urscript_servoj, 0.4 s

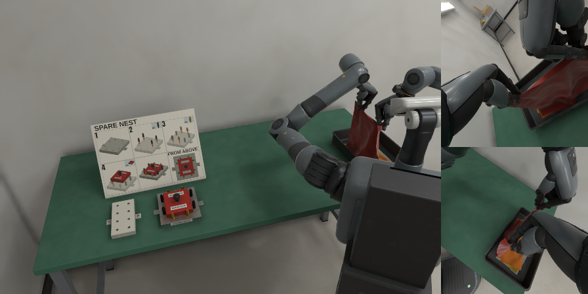R joints 113 52 -89 87 -53 68 -165, 467 65 1044, -37 -3 -93, 66 69 -29, 0, tips 11 41 123, 24 48 124, 6 45 64, -14 43 57. L joints 63 55 -25 107 80 -93 1, 588 152 1051, 6 14 -99, -61 79 7, 0, tips 15 -41 124, 24 -52 125, 6 -45 63, -14 -43 56. Torso joints 520. Base. Camera -802 129 1778, 73 36 -58, 41 -91 -6
servoj([1.9742, 0.8995, -1.5579, 1.5251, -0.9305, 1.1811, -2.8743]) # right
rq_move(255) # right
set_thumb([0.011, 0.041, 0.123]) # right
set_index([0.024, 0.048, 0.124]) # right
set_middle([0.006, 0.045, 0.064]) # right
set_ring([-0.014, 0.043, 0.057]) # right
servoj([1.1035, 0.9665, -0.4398, 1.8661, 1.4048, -1.6284, 0.0209]) # left
rq_move(255) # left
set_thumb([0.015, -0.041, 0.124]) # left
set_index([0.024, -0.052, 0.125]) # left
set_middle([0.006, -0.045, 0.063]) # left
set_ring([-0.014, -0.043, 0.056]) # left
set_torso([0.520])
set_base([0.000, 0.000, 0.0000])

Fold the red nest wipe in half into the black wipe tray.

servoj([1.9594, 0.9244, -1.5688, 1.5350, -0.9487, 1.1739, -2.8680]) # right
set_thumb([0.018, 0.056, 0.119]) # right
set_index([0.022, 0.035, 0.118]) # right
set_ring([-0.013, 0.043, 0.057]) # right
servoj([1.1147, 0.9384, -0.4703, 1.8415, 1.3746, -1.6099, 0.0197]) # left
set_thumb([0.019, -0.056, 0.119]) # left
set_index([0.023, -0.036, 0.120]) # left
set_ring([-0.013, -0.042, 0.057]) # left
set_base([0.000, 0.000, 0.0003])
